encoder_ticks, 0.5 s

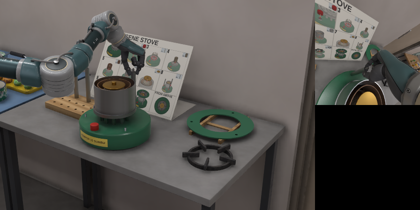R joints 71 67 -56 88 55 -81 47, 601 -442 215, 0 0 -100, 86 -51 0, 4, tips 16 34 124, 15 62 126, 6 45 69, -10 42 62, -21 40 56. Torso joints 619. Base. Camera -745 -1508 840, 75 53 -40, 58 -81 1
2858,2812,1413,3049,2669,1130,2579,4,16,34,124,15,62,126,6,45,69,-10,42,62,-21,40,56,619,0,0,2048

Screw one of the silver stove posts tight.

2858,2812,1413,3049,2669,1129,2579,6,3,34,124,27,62,126,6,45,69,-10,42,62,-21,40,55,619,0,0,2048
